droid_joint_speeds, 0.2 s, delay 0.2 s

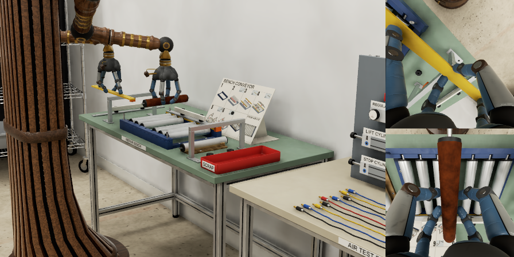R joints -80 64 104 99 -62 -82 -69, 574 18 988, -1 0 -100, 71 70 -1, 52, tips 0 -38 177, 33 4 177, 3 33 176, -34 -4 177. L joints 93 60 -113 120 53 -87 33, 463 428 992, 0 0 -100, -100 1 0, 23, tips 0 23 178, 131 0 169, 0 -19 178, -130 0 170. Torso joints 581. Base. Camera -933 -2466 1568, 54 80 -24, 83 -56 0

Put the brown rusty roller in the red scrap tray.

[0.24, -0.11, 0.03, 0.24, 0.15, -0.11, -0.52, 0.81, 0.000, 0.000, 0.000, 0.000, 0.000, 0.000, 0.000, 0.000, 0.000, 0.000, 0.000, 0.000, 0.01, 0.00, 0.00, 0.01, 0.00, 0.00, -0.01, 0.96, 0.000, 0.000, 0.000, 0.000, 0.000, 0.000, 0.000, 0.000, 0.000, 0.000, 0.000, 0.000, -0.001, 0.000, 0.000, 0.00]
